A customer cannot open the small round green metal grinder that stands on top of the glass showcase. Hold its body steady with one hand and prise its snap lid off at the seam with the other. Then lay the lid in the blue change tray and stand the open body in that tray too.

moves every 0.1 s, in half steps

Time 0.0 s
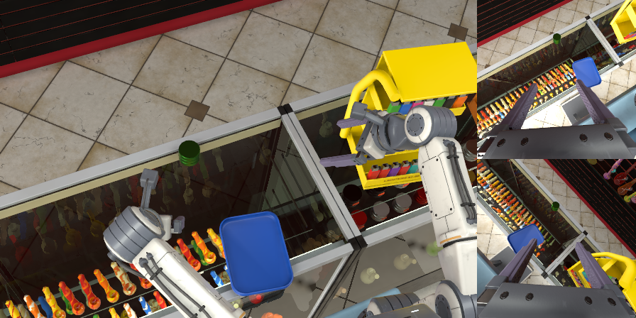C560 R565773412455582534541486590080e606740320 L481776369507587549600494496080e529740290

hold
R494506504 L501508507
R485518509 L501518518504502500500
R468538521499498502500 L504540538509504499500
R450558532498498504500 L506562559513506499500
R433578542496498505500 L510584577516508498500
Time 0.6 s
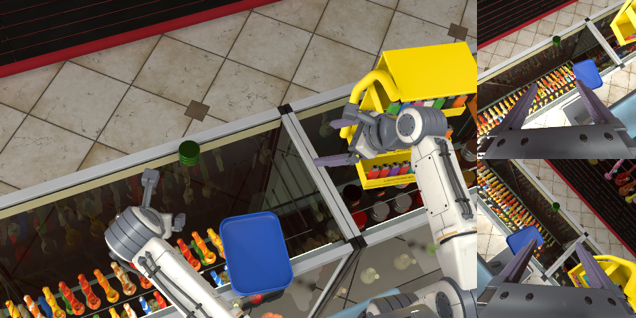C560 R561777414454582533541486590080e607740323 L482781374508585551600494494080e528740290

R421590550495498507500 L510600593520508499500
R413598555495496507500 L511610600522510498500
R412602557497496507500 L512614604524510499500
R410604556498496506500 L511616606524510499500
R410604556497498507500 L509614605524508499500
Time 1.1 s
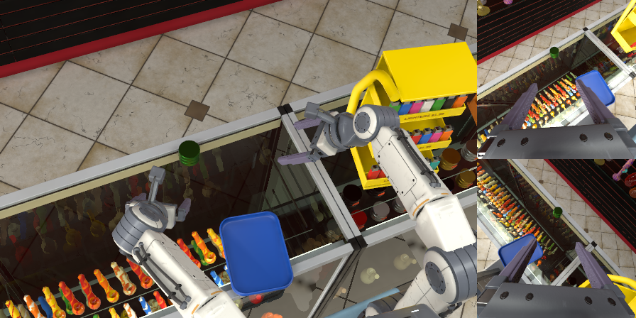C560 R545795424450581530539490592080e604739337 L484801393513577562599494487080e521739297

R409606558497498507500 L509614605524508499500
R409606558497498507500 L509614605524510499500
R409604558497496507500 L509616605522510498500
R409604558498496506500 L509616605522510500500
R411604559497496507500 L510616603524508499500
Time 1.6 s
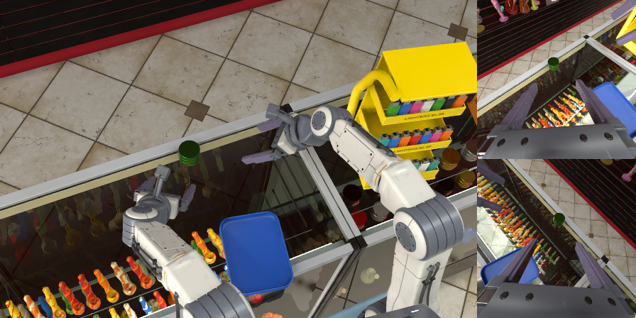C560 R530814434447580527538494592080e594742356 L486821411518568571598495480080e508741316

R409604558495496507500 L510616603524508499500
R411602559495498507500 L510616603524508499500
R411602559497498507500 L507612604526510500500
R418594553498498506500 L508602596523508501500
R429582547498498506500 L505588584522508500500
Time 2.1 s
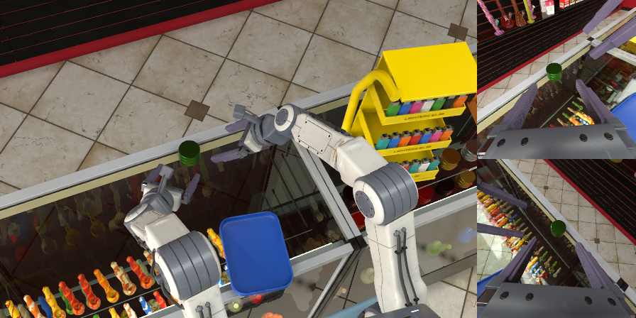C560 R511836446443579523536499593080e581752375 L488845433524556580596498472080e496753341

R445562534 L504566564
R464542524 L503546545
R477524514 L502526527506500500500
hold
R494504504 L500506506
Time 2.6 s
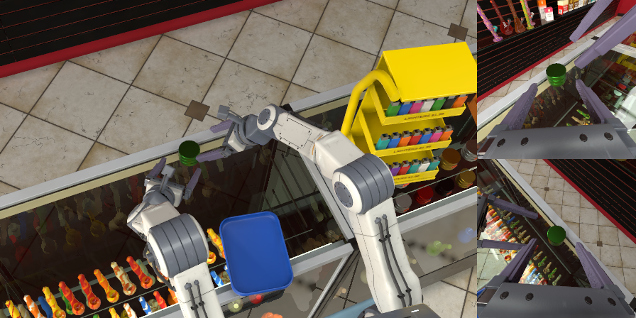C560 R503845451441578522535500594080e575759382 L489855442526550583595500470080e492763351

hold
hold
hold
R500502500 L502500501
R492510503 L504506510
R483522506500500500497 L508516523505500498500
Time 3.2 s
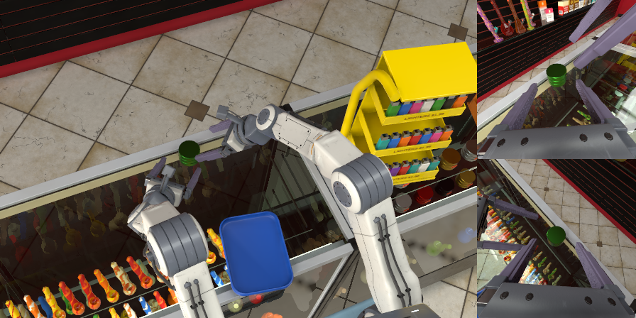C560 R503845452441578522535500594080e574759383 L489855442526550583596500470080e492763352

R467540512 L513530542508500497500
R456556519500500500496 L517542559512500496500
R452560522 L519546564512500496500
R458558519 L519542560510500497500
R464544514 L515534547507500499500
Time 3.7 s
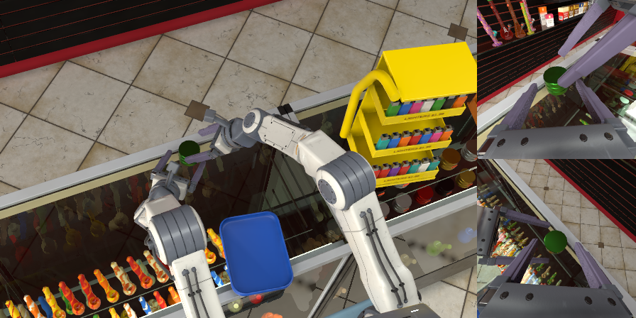C560 R495855455441578522535500594076e568767388 L492862452527544586595500470080e491773361

R475534509 L512524535
R484520507 L508514523
hold
hold
hold
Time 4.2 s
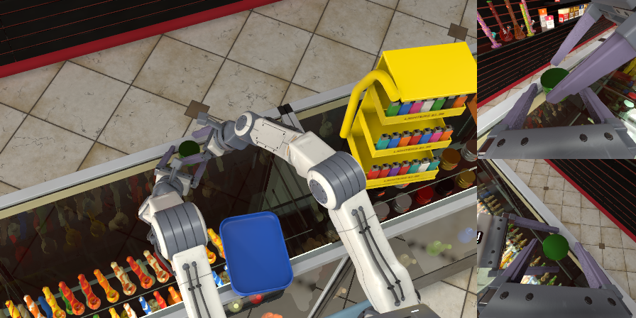C560 R492859456441578522535500594076e566771390 L494865457527542587595500470080e492777364

hold
R500500500500500500494 L500500500500500500460
L500500500500500500460
L500500500500500500460
L500500500500500500490
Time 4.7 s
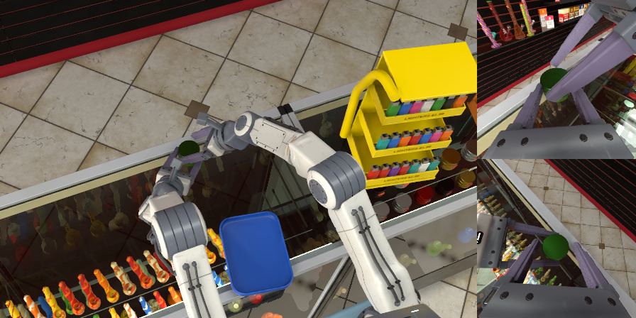C560 R492859456441578522535500594070e566771390 L494865457527542587595500470054e492777364

R500500500500500500460 L500500500500500500490
R500500500500500500460 L500500500500500500490
R502500501500500500490
R502500501500500500490
R502498501499500502490
R502496501494500504500
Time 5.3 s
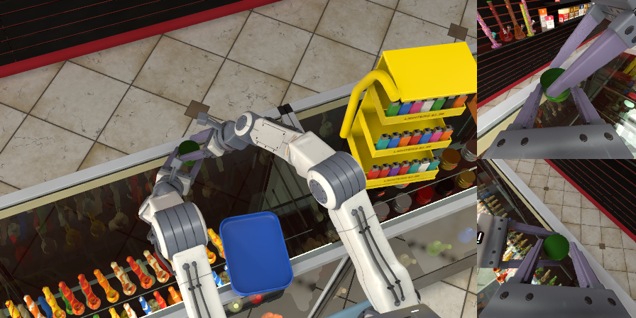C560 R492859456441578522535500594053e566771390 L494865457527542587595500470054e492777364

R501494503490500504500
R501492503483500506500
R499488502484500507500
R500482500
R498470499499500502500
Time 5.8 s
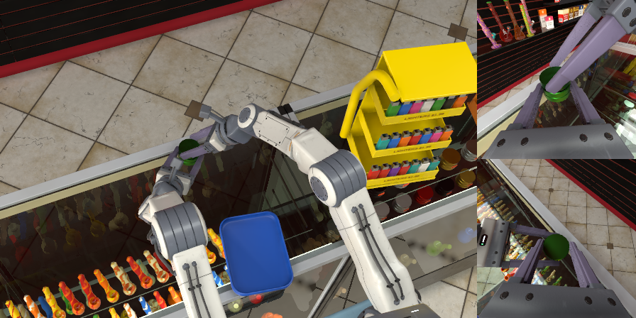C560 R492857456438577515535509593053e567773392 L494865457527542587595500470054e492777364

R501464498508500497500
R499460497513500494500
R499462497515500495500
R499472497512500496500
R500482500
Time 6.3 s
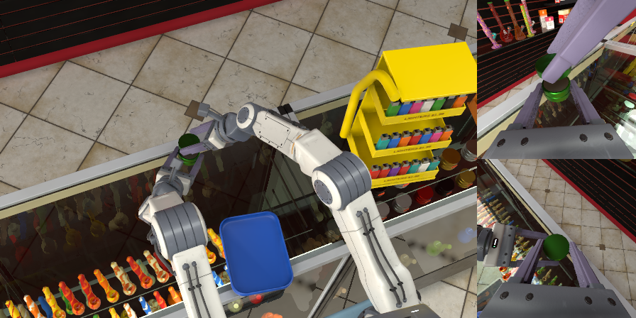C560 R492850456440578521535501594053e567768389 L494865457527542587595500470054e492777364

hold
hold
hold
R509500489500496500500
R520500478500492500500
R540500456500484500500
